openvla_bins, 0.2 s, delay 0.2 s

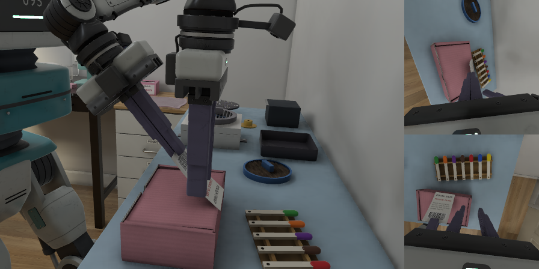R -3 57 457, -5 95 31, -13 30 -95, 40. L -44 22 566, 60 78 16, 79 -54 -29, 0. Base. Camera 344, 5 -95 -31

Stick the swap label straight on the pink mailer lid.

127 128 148 128 128 128 26 123 136 131 128 128 128 1 128 128 128
